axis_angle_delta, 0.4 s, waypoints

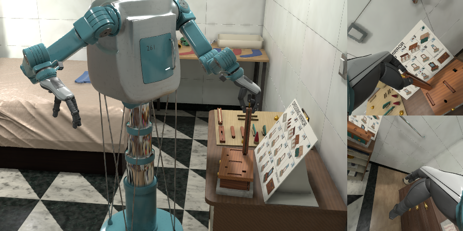R 189 -540 333, 0 1 -100, 100 -1 0, 96, tips 15 -12 123, 21 106 124, 4 106 125. L 539 56 277, 1 0 -100, -88 -47 -1, 7, tips 16 -31 124, 16 -61 125, 7 -45 63. Base. Camera 1206 -1256 832, -58 73 -38, 78 63 1

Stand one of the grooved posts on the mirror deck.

right position: 0.0 0.0 0.0; rotation: 0.18 0.46 0.87 0.2; thumb: 0.0 0.0 0.0; index: 0.0 0.0 0.0
left position: -0.2 0.1 -1.2; rotation: 0.81 -0.55 -0.19 0.3; gripper: 0.0; thumb: 0.4 -3.5 -1.7; index: 0.7 3.6 -2.0; middle: 0.0 0.0 0.1
base: 0.0 0.0 0.0
